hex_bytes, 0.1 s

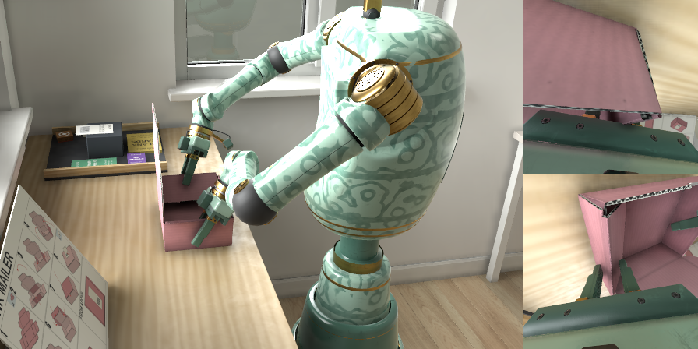R -185 769 1484, -27 83 -49, 35 -39 -85, 31. L -133 807 1254, -51 81 -29, 30 -14 -94, 26. Base. Camera 839, 2 45 89, 100 -4 0

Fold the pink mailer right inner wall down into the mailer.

8027E98108EB7BB7D6CFA800800800800800800C3F800800800
